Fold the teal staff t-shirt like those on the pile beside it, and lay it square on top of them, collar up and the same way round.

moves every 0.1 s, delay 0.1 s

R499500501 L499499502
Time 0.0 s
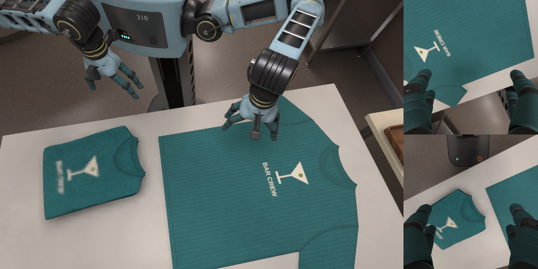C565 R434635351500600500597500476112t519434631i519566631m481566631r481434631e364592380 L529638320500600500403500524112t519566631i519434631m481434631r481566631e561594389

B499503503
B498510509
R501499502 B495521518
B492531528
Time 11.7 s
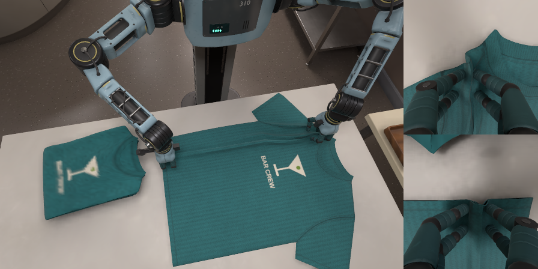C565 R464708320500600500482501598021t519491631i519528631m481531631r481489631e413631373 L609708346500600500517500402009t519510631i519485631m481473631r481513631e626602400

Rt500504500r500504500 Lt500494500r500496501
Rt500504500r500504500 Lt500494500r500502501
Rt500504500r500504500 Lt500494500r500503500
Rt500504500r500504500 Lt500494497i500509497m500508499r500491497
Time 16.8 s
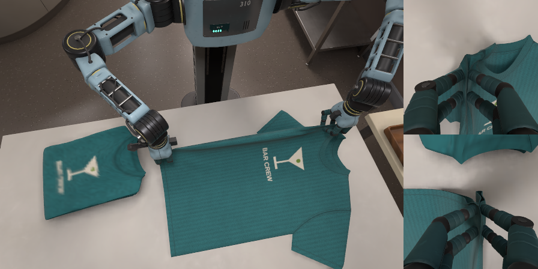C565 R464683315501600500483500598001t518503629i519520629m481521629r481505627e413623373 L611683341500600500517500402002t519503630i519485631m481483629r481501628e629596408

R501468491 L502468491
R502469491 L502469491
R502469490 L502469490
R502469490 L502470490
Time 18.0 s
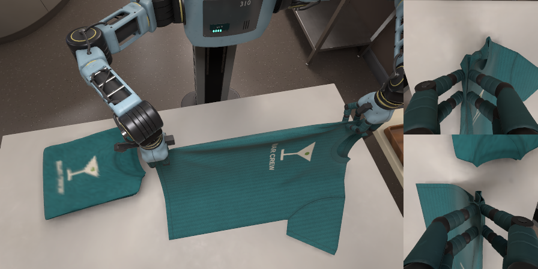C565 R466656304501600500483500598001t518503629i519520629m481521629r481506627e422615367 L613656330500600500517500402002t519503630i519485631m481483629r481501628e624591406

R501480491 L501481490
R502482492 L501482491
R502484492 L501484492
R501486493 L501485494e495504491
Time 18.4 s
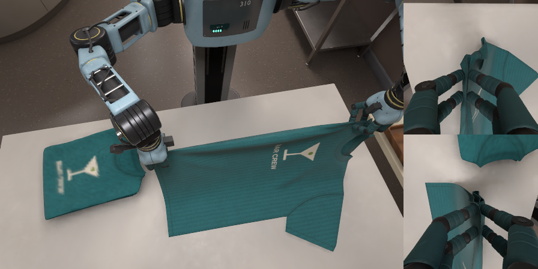C565 R467650301501600500482500598001t518503629i519520629m481521629r481506627e426612365 L613650327500600500517500402002t519503630i519485631m481483629r481501628e621590404

R500490496 L501490496
R500494499
hold
hold
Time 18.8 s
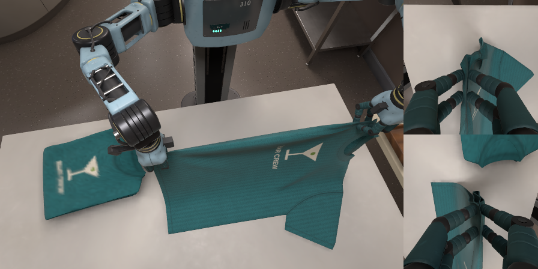C565 R467647299500600500482500598001t518503629i519520629m481521630r481506627e429611363 L613647325500600500517500402002t519503630i519485631m481483629r481501628e620591402

hold
hold
hold
hold
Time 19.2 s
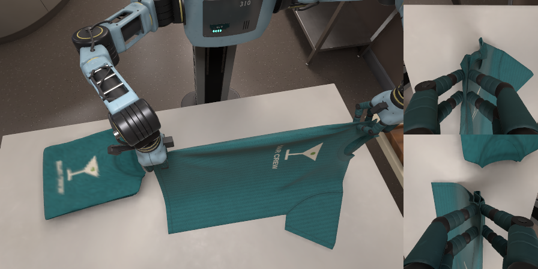C565 R467647299500600500483500598001t518503629i519520629m481521630r481506627e429611363 L613647325500600500517500402002t519503630i519485631m481483629r481501628e620591402

R500499501
R500500501
Re503496498
Re501493499 Le500497497
Re500491499 L500500502e501494497
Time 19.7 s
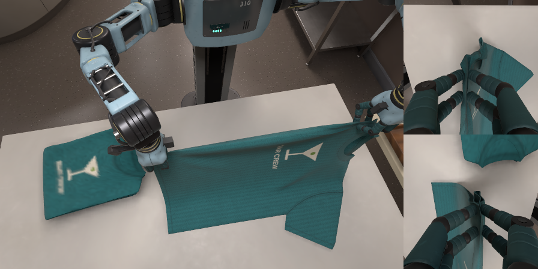C565 R467647299500600500483500598001t518503629i519520629m481521630r481506627e429611363 L613647325500600500517500402002t519503630i519485631m481483629r481501628e620591402

Re499490499 Le501491497
Re498489499 Le502488496
Re498487499 L500500501e502485496
Re498485499 Le503484495
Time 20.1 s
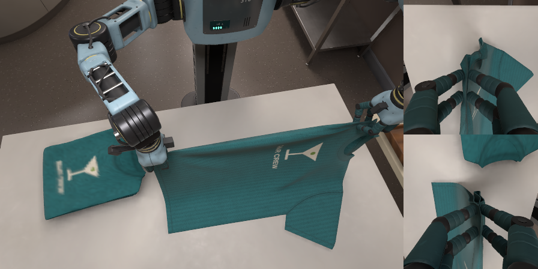C565 R467647299500600500483500598001t518503629i519520629m481521630r481506627e428607364 L613647325500600500517500402002t519503630i519485631m481483629r481501628e621588402

Re498484499 Le503483495
Re498483499 Le503482495
Re498482499 Le502482495
Re499483499 Le502482495
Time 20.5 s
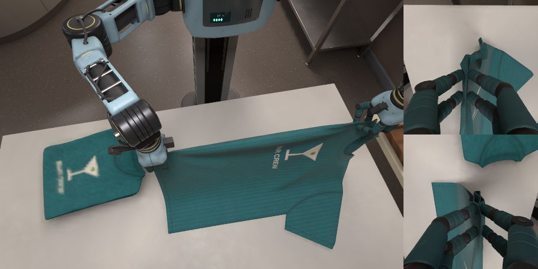C565 R467647299500600500483500598001t518503629i519520629m481521630r481506627e426602364 L613647325500600500517500402002t519503630i519485631m481483629r481501628e622583401

Re500484499 L500499502e501484495
Re500486499 Le501486495
Re501488498 Le500489496
Re501491498 Le500491496
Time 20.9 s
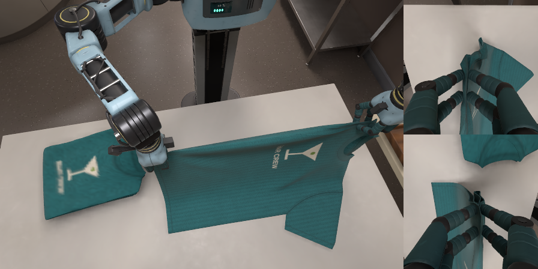C565 R467647299500600500483500598001t518503629i519520629m481521630r481506627e425597364 L613647325500600500517500402002t519503630i519485631m481483629r481501628e623577400

R499498502 L500498502
hold
hold
R500499501
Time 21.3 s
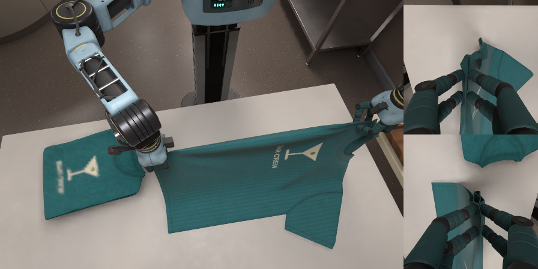C565 R467647299500600500483500598001t518503629i519520629m481522630r481506627e425595364 L613647325500600500517500402002t519503630i519485631m481483629r481501628e623574399

R500499501
L500499501
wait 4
R499503502 L500503503
R499507503499500501500 L500508503
R499511505 L499512505499500500500
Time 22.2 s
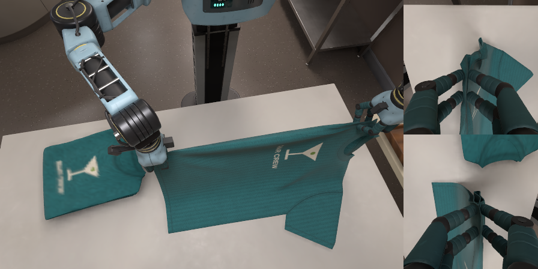C565 R467647299500600500483500598001t518503629i519520629m481522630r481506627e425595364 L613647325500600500517500402002t519503630i519485631m481483629r481501628e623574399

R499512506 L499514506
R499514507499500500500 L499514507498500500500
R499514508498500499500 L499514508
R498515509 L499514509498500500500
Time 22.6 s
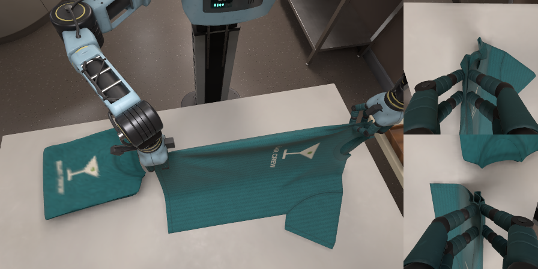C565 R467651300499600499483501598001t518503629i519520629m481522630r481506627e424596365 L613651326500600499518499402002t519503630i519485631m481483629r481501628e624575400

R498515511498500499500 L498515511498500500500
R497515513498500500500 L498515513498500500500
R497515514497500500500 L498515514497501499500
R497515516497500499500 L497515516
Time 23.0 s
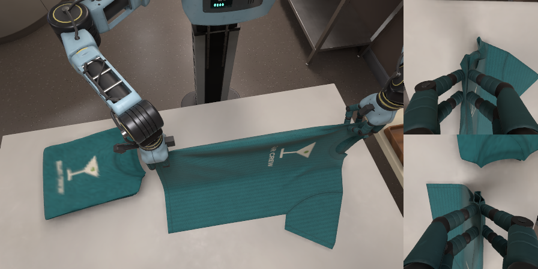C565 R466656303500600497483503598001t518503629i519520629m481522630r481506627e420598367 L613657329500600497518497402002t519503630i519485631m481483629r481501628e626576402

R497516518497500499500 L497516518497500499500
R497516520497500499500 L497516520497500500500
R497516521497500499500e487503512 L497516521496500500500
R496516523497500499500e485502514 L497516523496500500500
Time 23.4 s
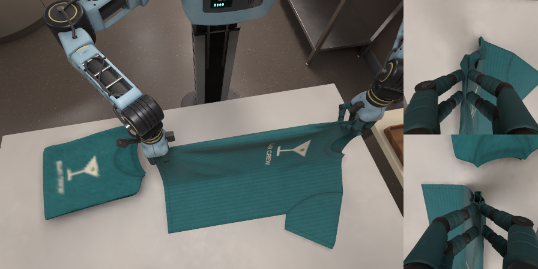C565 R465662308501600493483507598001t518503629i519520629m481522630r481506627e416600371 L612662334502600494517494402002t519503630i519485631m481483629r481501628e629575405

R496517524496500499500 L496517524496500500500
R496517525496500499500 L496517525496500499500
R495518525496500499500 L496518526496500499500e510504514
R495518526496500499500 L496518526496500499500
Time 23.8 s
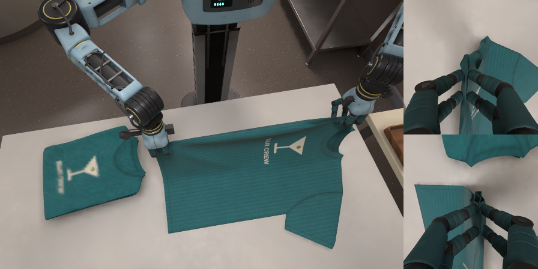C565 R464667315502599489483511598001t518503629i519520629m481522630r481506627e410601376 L611667341502599489517489402002t519503630i519485631m481483629r481501628e632575410

R496518525496500499500 L495518526496500500500
R496518525496500500500 L495518525496500500500
R496519525497500500500 L496519525496500500500
R496520524496500499500 L496520524496501499500
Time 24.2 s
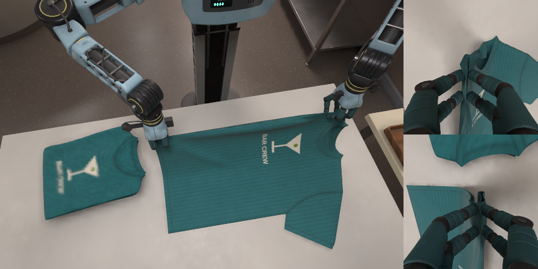C565 R463673323502599484483516597001t518503629i519520629m481522630r481506627e406603382 L609673348503599484517484403002t519503630i519485631m481483629r481501628e635576415

R496520523496500499500 L496520523496501499500
R496520523496500499500 L496520523496500499500
R496520523496500499500 L496520523496500500500
R496520522496499499500 L496520523496500500500
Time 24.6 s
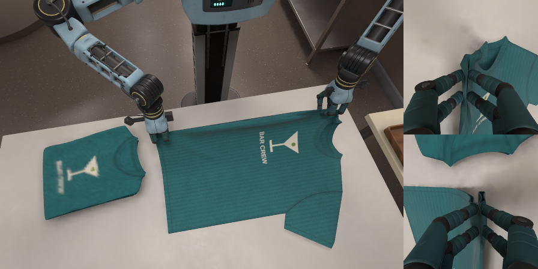C565 R462680330503598480483520596001t518503629i519520629m481522630r481506627e402605387 L608680355504598480517480404002t519503630i519485631m481483629r481501628e637578418

R496520522496499499500 L496520523496500500500
R496520522 L496519522496500499500
R497519522497500499500 L496519522496500499500
R496519521497500500500 L496518521
